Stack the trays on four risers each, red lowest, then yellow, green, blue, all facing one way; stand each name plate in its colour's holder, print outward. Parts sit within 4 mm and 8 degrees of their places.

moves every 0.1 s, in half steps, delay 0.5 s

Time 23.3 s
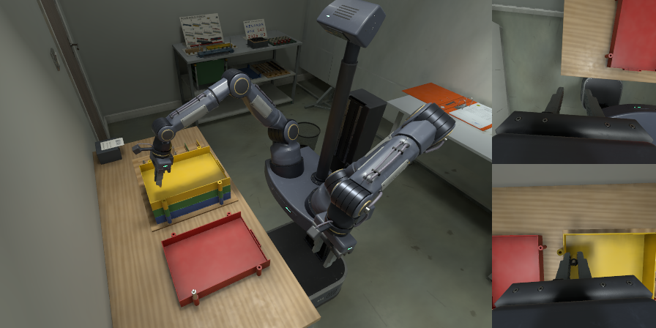C541 R417694443475596485449500586012e492612494 L553678358488599494457500590040e621600408

R522588446
R516584465500496500500
R509570484
R503548497
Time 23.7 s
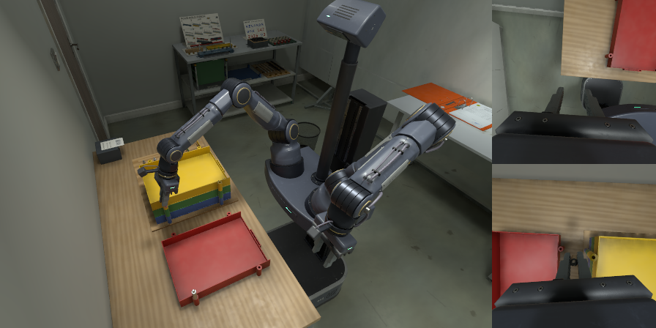C541 R425705425476596483444500583012e492617483 L553678358488599494457500590040e621600408

R501520503
hold
hold
hold
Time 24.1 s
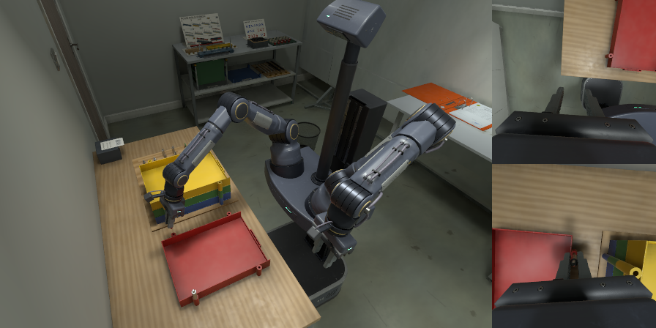C541 R428722416477596483441500581012e490626474 L553678358487599494457500590040e621600408

hold
hold
R500498504
hold
hold
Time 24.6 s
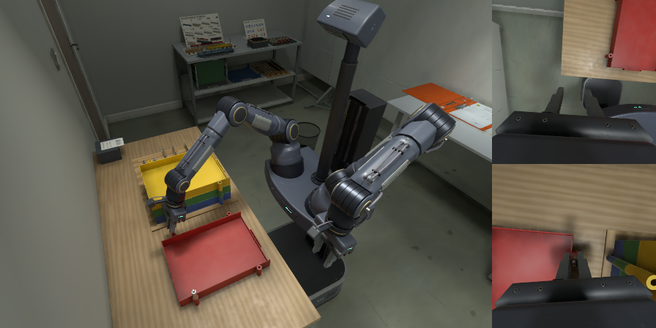C541 R428725416477596483441500581012e489627474 L553678358487599494457500590040e621600408

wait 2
R501504503
R501508503
R501512503
R501510503
R501510503
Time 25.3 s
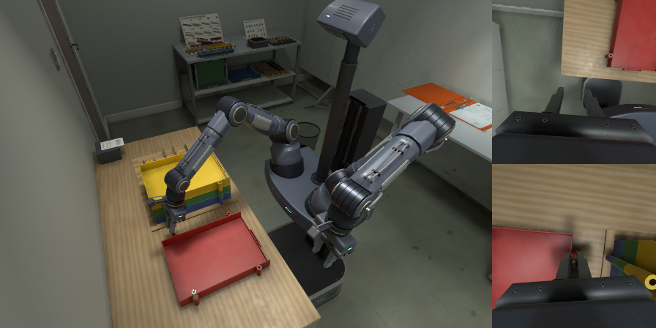C541 R428725417477596483441500581012e489627474 L553678358488599494457500590040e621600408

R499510502
R499510502
R502508501
hold
